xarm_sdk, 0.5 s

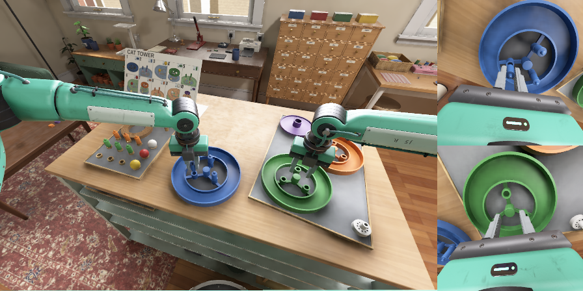R 492 -273 72, 1 1 -100, -44 -90 -1, 42. L 514 86 77, 2 0 -100, 0 -100 0, 17. Base. Camera 136 -1 556, 70 0 -71, 0 -100 0
right.set_servo_cartesian([492.1, -272.9, 72.3, -179.4, -0.1, -26.0])
right.set_gripper_position(321)
left.set_servo_cartesian([513.8, 86.0, 77.3, -179.9, -0.9, 0.2])
left.set_gripper_position(135)
base.move(0.0, 0.0, 0.0)

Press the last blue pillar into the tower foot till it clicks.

right.set_servo_cartesian([492.2, -272.8, 72.4, -179.5, -0.1, -26.0])
left.set_servo_cartesian([512.1, 86.0, 52.9, -179.9, -0.9, 0.1])
left.set_gripper_position(2)
base.move(0.1, 0.0, 0.0)
